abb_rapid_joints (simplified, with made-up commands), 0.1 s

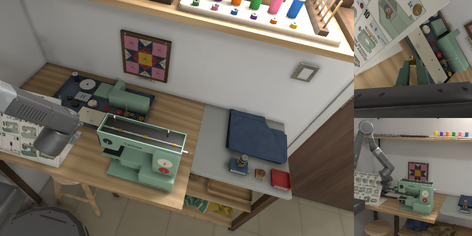R joints 49 34 109 70 46 8, 404 -202 179, 66 27 -70, 73 -46 51, 13. Torso joints 526. Base. Camera -12 -621 892, 64 5 -77, 22 -97 12
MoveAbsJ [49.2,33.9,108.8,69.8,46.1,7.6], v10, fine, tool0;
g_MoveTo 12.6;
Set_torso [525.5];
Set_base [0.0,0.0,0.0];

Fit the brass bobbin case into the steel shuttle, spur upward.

MoveAbsJ [65.0,40.6,113.2,78.4,57.3,-4.8], v800, fine, tool0;
g_MoveTo 0.3;
